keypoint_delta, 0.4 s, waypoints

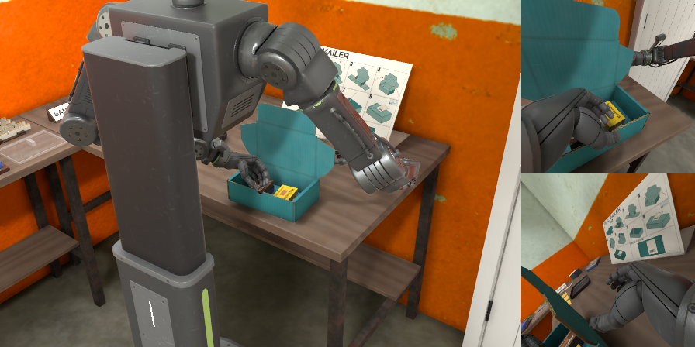R 187 756 1352, -97 17 19, 19 0 98, 57, tips 12 5 105, 17 74 105, 3 74 105, -11 75 102, -23 76 91. L -26 789 1268, 51 72 -47, -68 0 -73, 22, tips 12 -22 104, 18 -57 105, 3 -57 105, -10 -57 102, -23 -59 92. Base. Camera 879, -2 51 86, 100 3 0

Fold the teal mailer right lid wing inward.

R500500500499501495501501504t500500500i500499500m500500500r500500500l500501500 L500521498506500506496500496t500495499i500503499m500502499r500502500l500503500 B500500500
